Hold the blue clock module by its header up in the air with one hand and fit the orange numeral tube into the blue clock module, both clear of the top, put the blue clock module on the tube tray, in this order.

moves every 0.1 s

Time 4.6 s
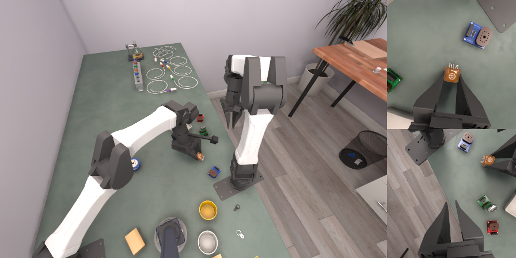C552 R541638362501594466400500496018 L510656339525597494450507414030

R498501499 L488441511522514502500
R493501495500497499500 L485432517527516498500
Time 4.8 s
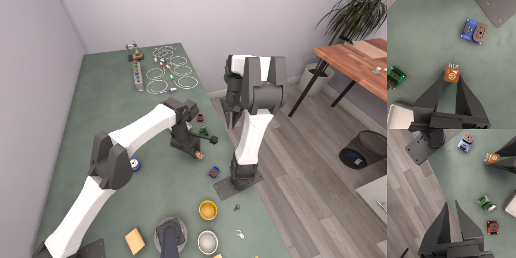C552 R541638362501594466400500495018 L508652339523597499446511417030

R487503490500493499500 L480430520531518496500
R479505482498487498500 L471435520532519495500
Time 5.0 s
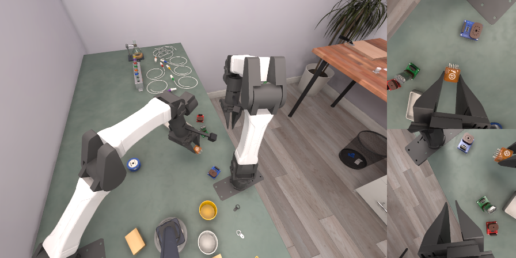C552 R540638361502594465400500493018 L507642341525596508441522422030

R471506474496482498500 L464447517531519497500
R468506468495478497500 L457458518531518499500
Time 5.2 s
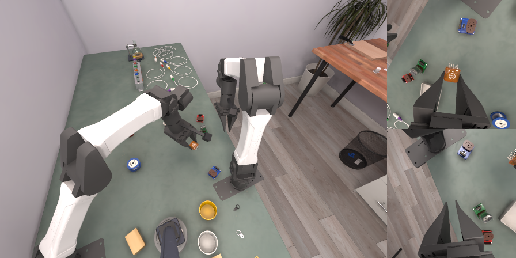C552 R536639357506593463401500484018 L502635342527595517436531430030

R469506464496476497500 L453464518532517500500
R473507461496474496500 L452466515533517502500
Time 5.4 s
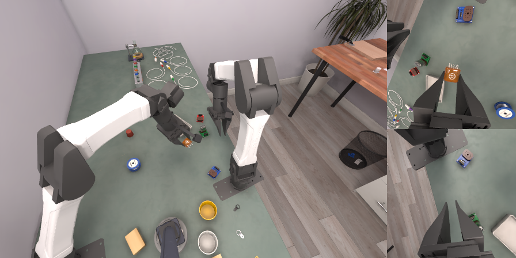C552 R531640353511591460404500472018 L495632343528593525432537437030

R477508459496474496500 L452466511534517503500
R482509458497474495500 L452467508534517504500
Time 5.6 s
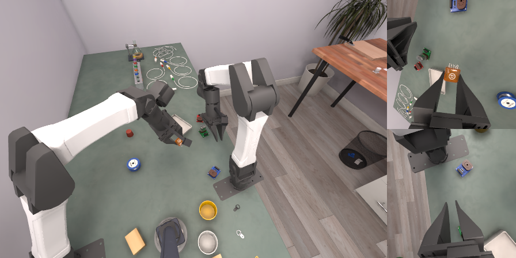C552 R528641347518590459408500460018 L488629343528590533427543447030

R485510459498474495500 L451469505535516505500
R489512459499474495500 L449475502534515507500
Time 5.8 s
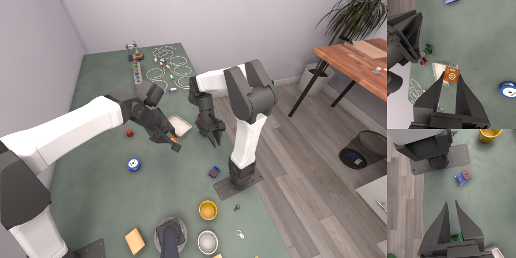C552 R525642341525588460414501449018 L482626342529586542423548457030

R493513460499474495500 L446480500534514508500
R498516462500475495500 L446484498533512509500
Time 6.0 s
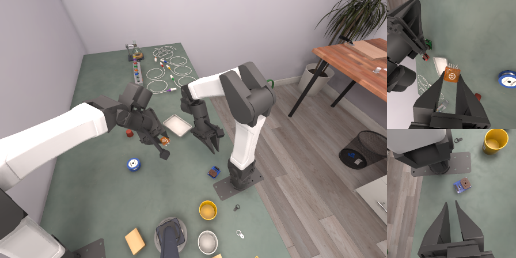C552 R524644335532587461422501438018 L475625340529581550420549467030

R503517465500477496500 L446486496532511510500
R507516471501481496500 L451489494528508509500
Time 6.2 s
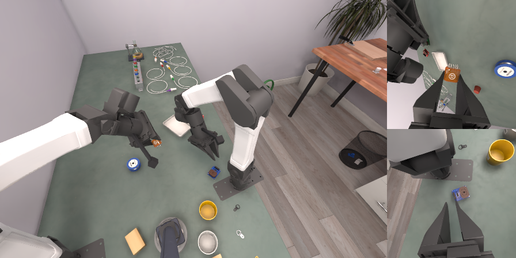C552 R525646329539585464429502429018 L467624338528576558416549476030

R509513478503485497500 L457492492523505508500
R507510487504490498500 L469493495
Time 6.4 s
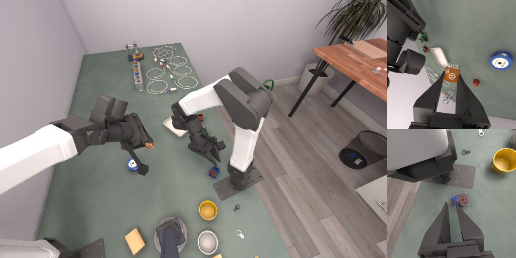C552 R526647326543584466435503424018 L461623336527572564414548482030

R504507494504494500500 L480495499
hold
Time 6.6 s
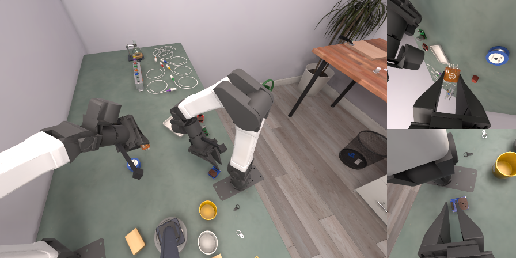C552 R527648325545583468437504422018 L459623335527570567413548485030

hold
R500511504502497501500 L498502505506502506500
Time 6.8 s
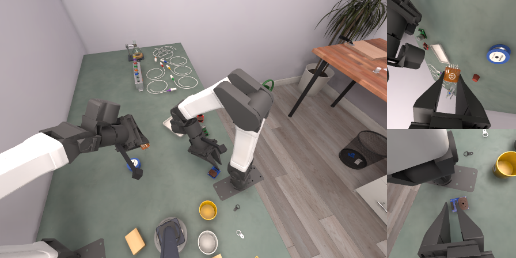C552 R527648325545584468437504422018 L459623336527569568413547486030

R501519506501495501500 L500505506507504511500
R501523506500495500500 L503502507511507515500
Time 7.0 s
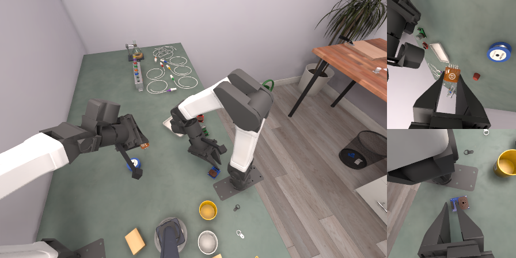C552 R526649325544584469438504422018 L459623336525568569412545488030

R501524505 L506498509515509518500
R502522504499496499500 L511497509517512521500
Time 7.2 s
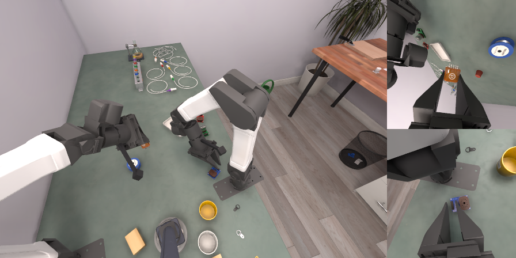C552 R527652325545584469439504421018 L460622336524566571409540494030

R502519503 L512497509519513522500
R502515502 L512499507519513523500
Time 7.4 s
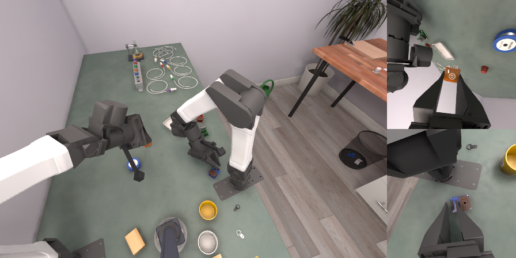C552 R527654326545584469439504421018 L462621337524562575406533502030

R503513501500498499500 L512503505517513523500
R504511500 L512512501513512521500
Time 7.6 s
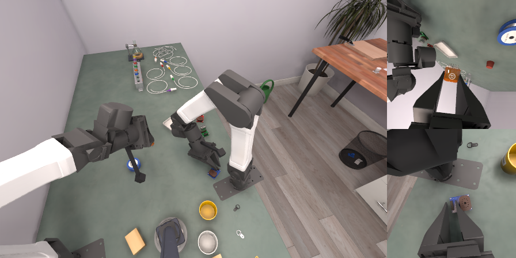C552 R527655326545584469439504420018 L464621337523559578404524510030

R504509500499498498500 L511518498509510519500
L508519498
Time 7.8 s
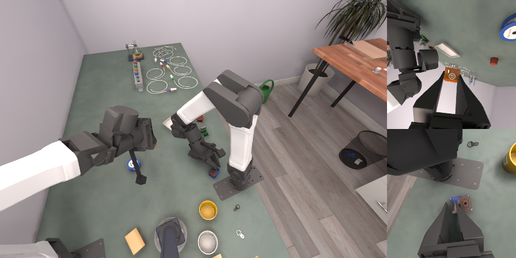C552 R527656325546583469440504420018 L466622336523557579403517516030

R504506500
L501512501502502507500
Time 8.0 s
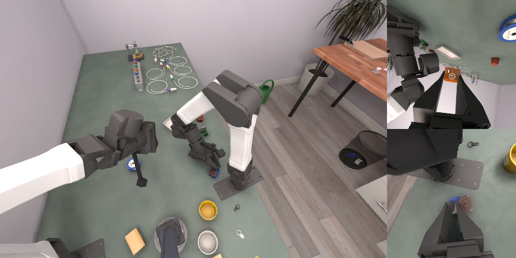C552 R527656325546583469440504420018 L467624336522558579402513518030

R503505501500498499482
hold
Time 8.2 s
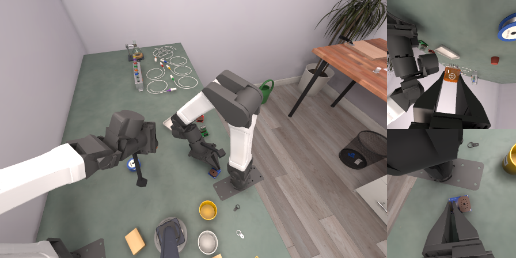C552 R527656325546583469440504420004 L467624336522557579402511518030

R503505501
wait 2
L500506501
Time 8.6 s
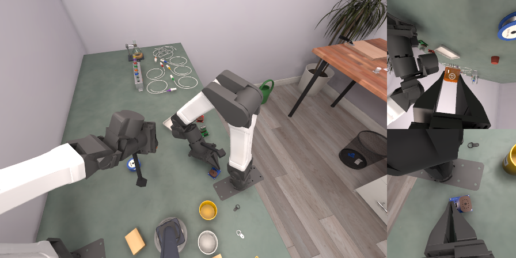C552 R527656325546583469440504420004 L467624336521557579402511519030

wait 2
R501487499499499503500 L500505504503503506500
R497470498498499507500 L499504507507505511500
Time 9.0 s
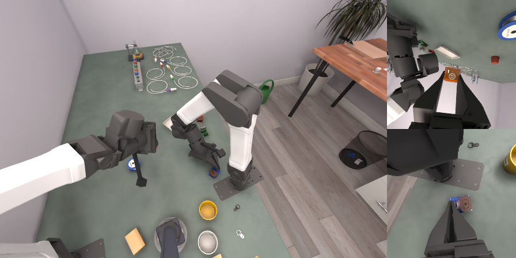C552 R527656325546583469440503420004 L467624336521557579402510519030

R487463504500499514500 L501498511511508515500
R474460513502498521500 L502494513514511518500
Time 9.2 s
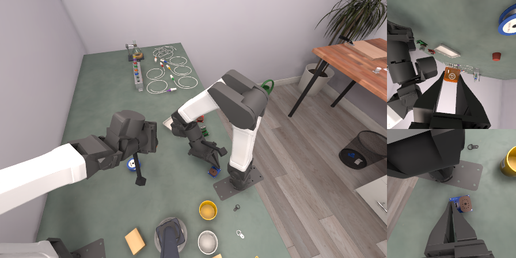C552 R526652326542586470440501420004 L467623337521555581403505522030

R457468526504498527500 L503493514516512521500
R444480537506497529500 L503494514516513523500
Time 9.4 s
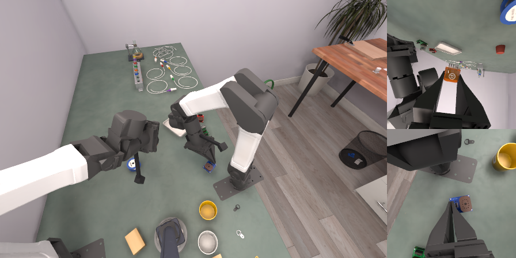C552 R521648329532591473441497420004 L468621339522551583404496527030

R434488545506496530500 L503497513517513526500
R427491551508495531500 L503500512516513527500
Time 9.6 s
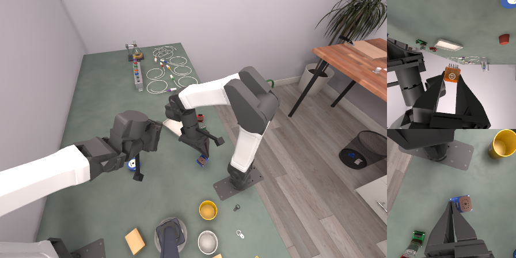C552 R513645334521595476442493419004 L468620340522548585406486532030

R421492557509494532500 L503501511516513529500
R419491561510494532500 L503500510516512529500
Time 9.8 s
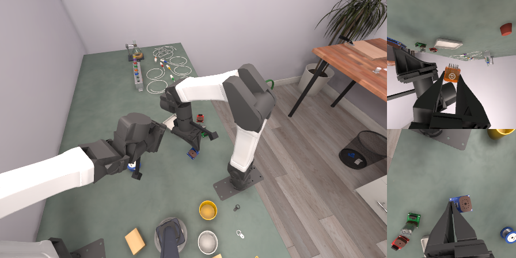C552 R504644342509598481445489417004 L469620341522545587410474536030

R421488564511493531500 L504497510517512529500
R423485565512493531500 L504495509517511529500
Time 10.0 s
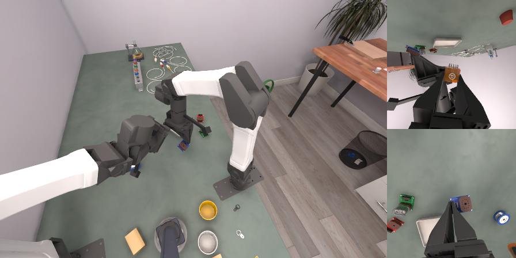C552 R494643349497599486448486416004 L470620342522542588416462539030

R427481565513494529500 L504495508517511530500
R432477560513495527500 L504495507516510530500
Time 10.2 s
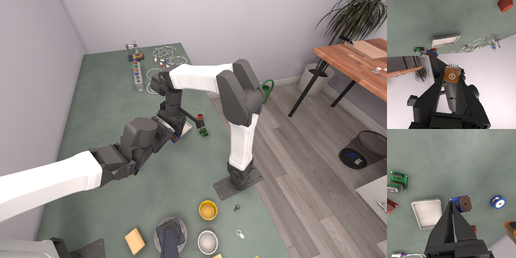C552 R485640358485599492452486414004 L471619343522538590423451540030

R441471537512496522500 L503496506515509530500
R450468513509497518500 L503499504513508528500
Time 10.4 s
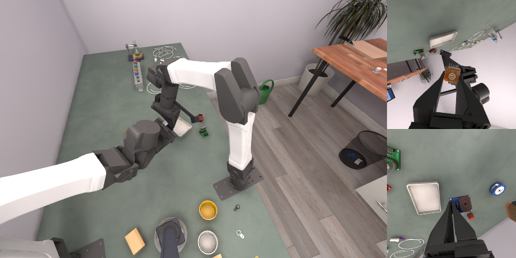C552 R477637364475597498454486412004 L472618343521536591431440540030

R464472491507497512500 L503507501510507525500
R477479479504497507500 L502514499506505520500
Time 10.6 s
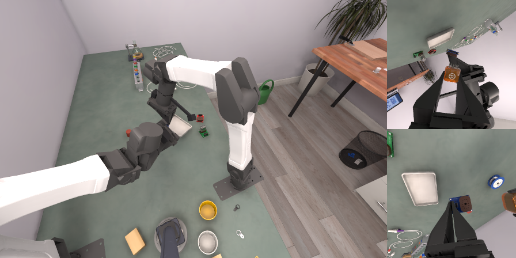C552 R473634364471596500457487411004 L472618343521534592438432539030

R485483477 L501516498
hold
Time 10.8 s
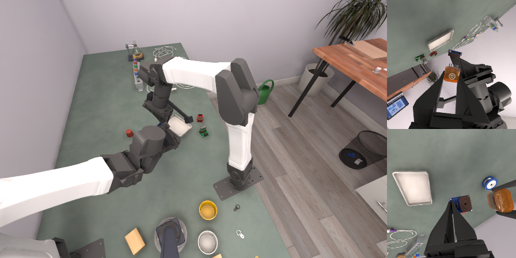C552 R470633360470595500459487410004 L473620343521534592444428540030

hold
L499506500501500504500
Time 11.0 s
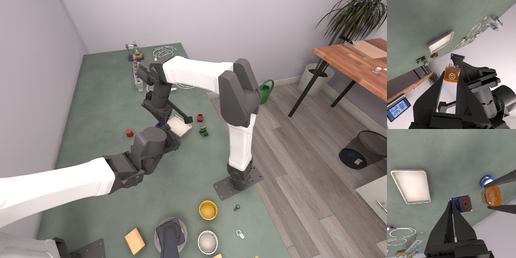C552 R470631359469595500459487410004 L473620343520534592445426539030

hold
L499506499501500503500
L499506499
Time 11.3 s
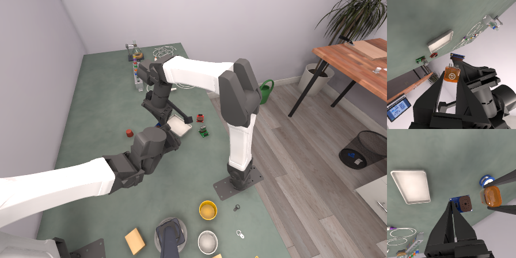C552 R470631359469595500458487410004 L473620343520534592446426539030

hold
R500496498 L501505501501500502500
R500497499501500501500 L508498510504502500500
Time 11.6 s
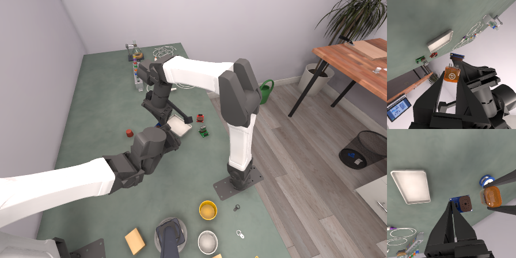C552 R470631359469595500458487410004 L473620343520533592446426539030

R499499500500500500500 L515491521507505497500
L517492526508506496500
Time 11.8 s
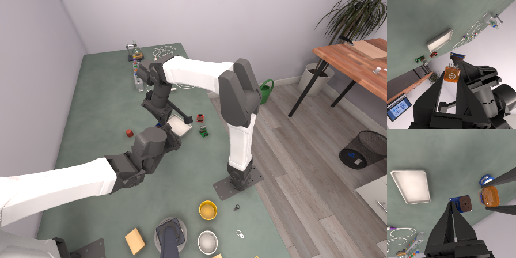C552 R470631359469595500458487410004 L473620344521532592446425538030

L516494528
L510497525506505497500
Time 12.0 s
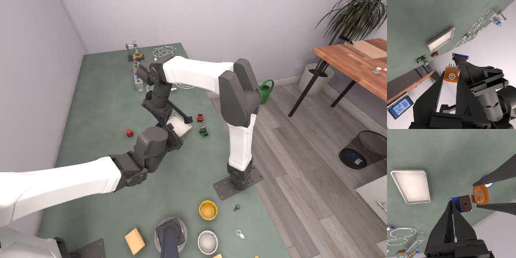C552 R470631359469595500458487410004 L474622347523531592447425539030

L505501520505503498500
L503502515504503499500
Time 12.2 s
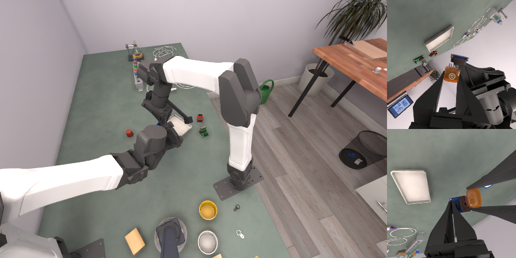C552 R470631359469595500458487410004 L474622350524529593446424538030

L503503512503502500500
L502504509
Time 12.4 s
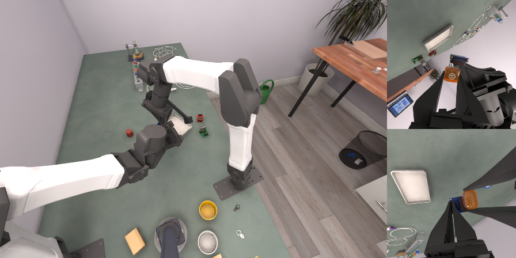C552 R470631359469595500458487410004 L475622351525528593446424537030

L500504507
L500504506
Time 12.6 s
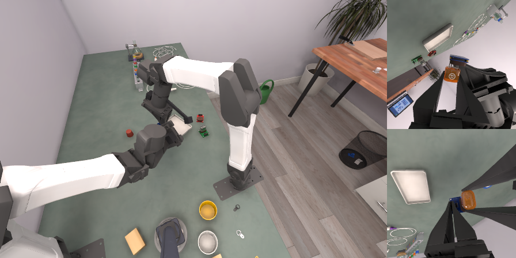C552 R470631359469595500458487410004 L475622351525528593447424537030

hold
hold
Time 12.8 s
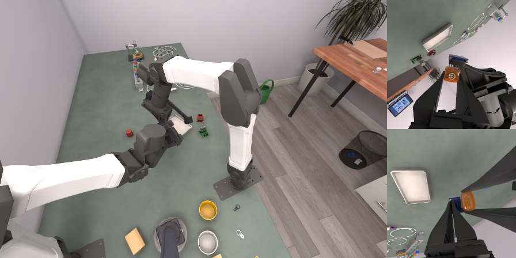C552 R470631359469595500458487410004 L475622352525527593446424537030

L500505503
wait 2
R503500497499499498500 L499500503501498498500
R506501495499498497500 L497496503501497496500
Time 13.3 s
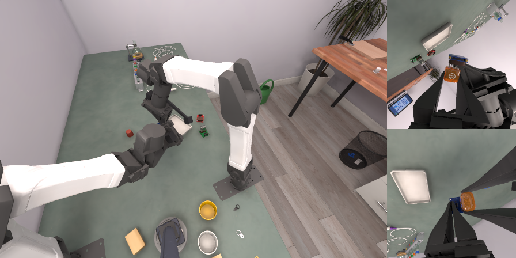C552 R470631359469595500459487410004 L475622352525527593446424537030

R508501495499497497500 L497495503502496495500
hold
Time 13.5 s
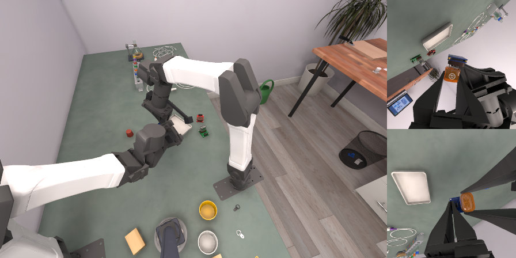C552 R470631359469595500459486410004 L475622352525527593445425536030

R507501496499497497500 L497495502
R506501497
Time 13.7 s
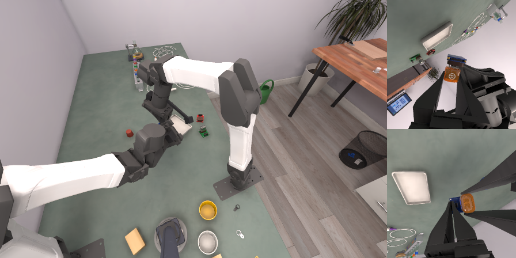C552 R471631359470595499459487410004 L475621352525526593444425536030

R505501497
hold
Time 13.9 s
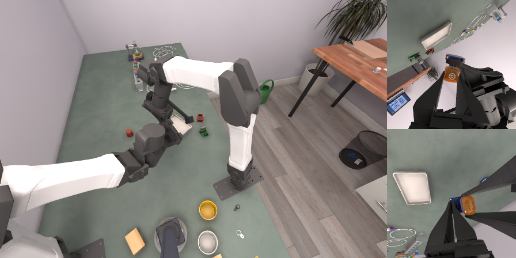C552 R471632359470596500460487409004 L475621352525526594443426535030

hold
R509499494498499497500 L487512499497495504500
R515498490496500495500 L475526497493493510500
R524496485494499492500 L460540494490490515500
R532493479492499489500 L444554491486486521500
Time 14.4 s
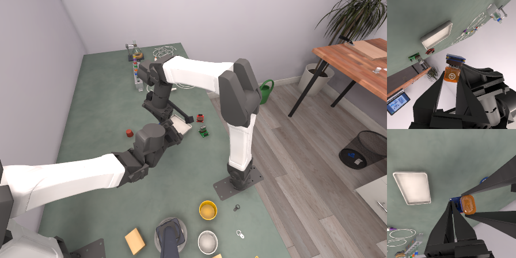C552 R471632359471596499460487409004 L475621352525526593443426536030

R540490473489499486500 L428568488483483526500
R547487468488498483500 L413580485479479531500
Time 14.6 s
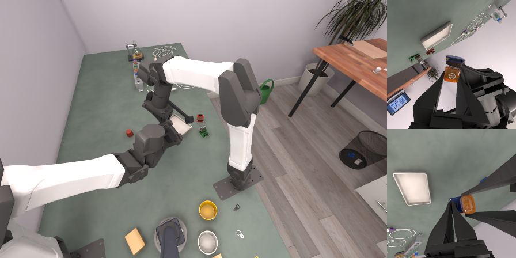C552 R472632359471596499459487410004 L474622351524526593444426536030

R556483462485498480500 L397591480475476536500
R563480456483498478500 L384599474471473541500
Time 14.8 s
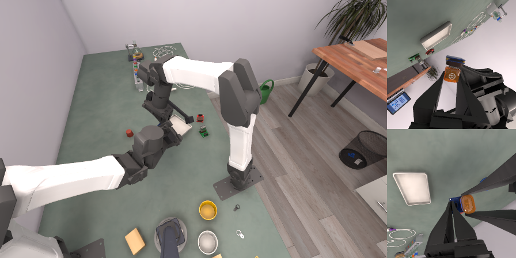C552 R472632359471596499459487410004 L473623351525526593444425536030

R564479455483498477500 L381600474
L383599474471473540500
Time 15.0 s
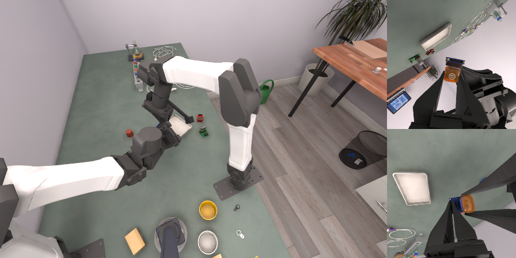C552 R472631359472596498460487409004 L472625351525526593445425536030

R564479456 L385598474471474539500
L387597475
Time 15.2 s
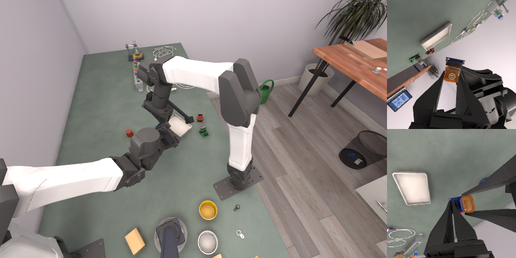C552 R472631359472596498460487409004 L472625351527525593445425536030

L388597476471473538500
R563480457 L391596477472474537500
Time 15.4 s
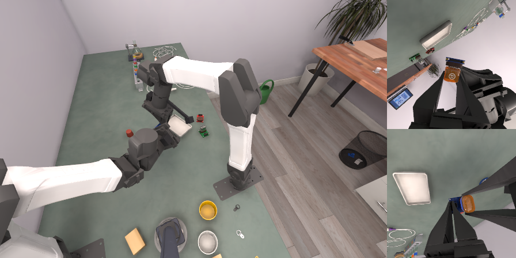C552 R472631359472596499460487409004 L472626351528524593445425536030

R556483461485499480500 L403587481474475534500
R548486466487499483500 L417577486477477529500
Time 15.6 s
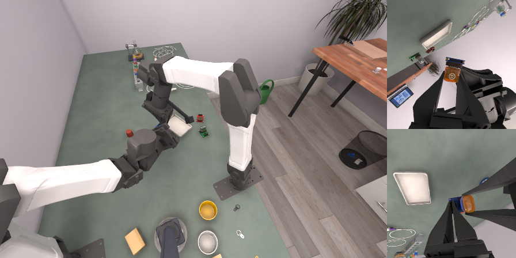C552 R472632359472596499460487409005 L471626351530523593445425536030

R539489472489499486500 L432564491480480525500
R531492477491499489500 L446554493483483521500
R523494483493499492500 L460541496486486516500
R515496489495500495500 L474527498489489511500
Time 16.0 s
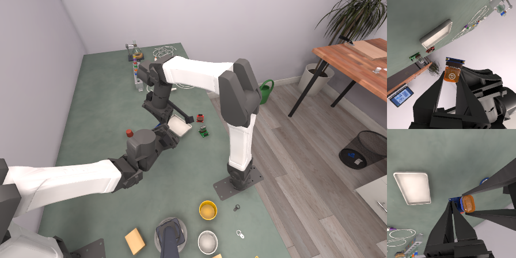C552 R472632359472596499460487409005 L472624352530521593445425535030

R506498494497500498500 L487514499493492507500
R498499499499500501500 L499500500496495502500
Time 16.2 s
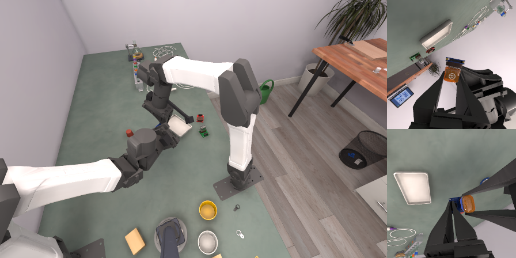C552 R472632359472596500459488409004 L473623352530521593444425535030

R490500503501500503500 L511486499500499497500
R485501506502500505500 L519477499502502494500
